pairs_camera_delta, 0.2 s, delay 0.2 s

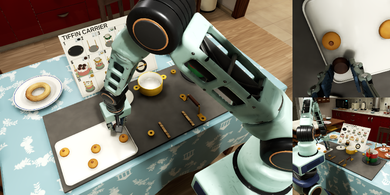R -121 112 926, -9 47 88, -89 36 -28, 36. Base. Camera 829, -2 -65 -76

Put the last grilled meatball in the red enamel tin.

position x=+22 y=-68 z=-45 rotation rx=-0.3 ry=+2.0 rz=+1.7 grip=-3 | base forward=+0 left=+0 turn_left=+0.0
